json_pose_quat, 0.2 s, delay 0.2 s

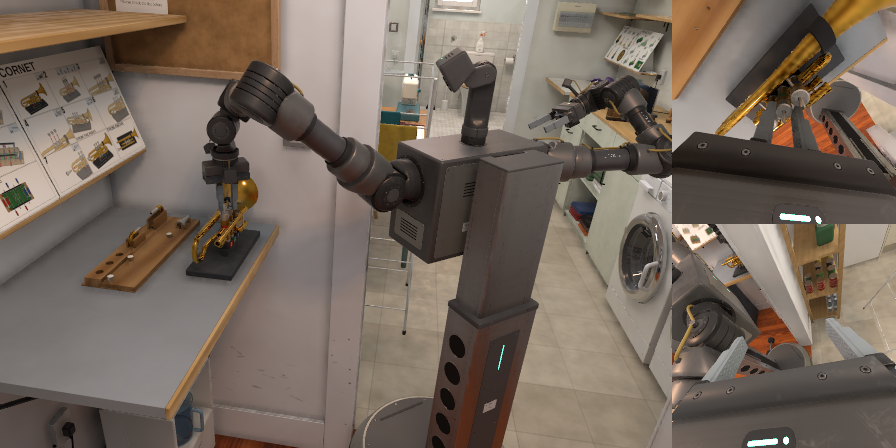R 196 -428 301, 32 81 -49, 87 -46 -18, 110. L 322 560 149, 0 -1 -100, -7 -100 1, 23. Base. Camera -888 944 699, 78 -46 -43, -49 -87 5
{"right": {"position": [0.196, -0.428, 0.301], "rotation": [0.326, -0.762, -0.405, -0.385], "gripper": 0.110}, "left": {"position": [0.322, 0.560, 0.149], "rotation": [0.003, 0.999, -0.034, 0.001], "gripper": 0.023}, "base": [0.000, 0.000, 0.000]}

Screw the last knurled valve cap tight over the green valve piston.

{"left": {"rotation": [0.003, 0.890, -0.457, -0.001], "gripper": 0.000}}
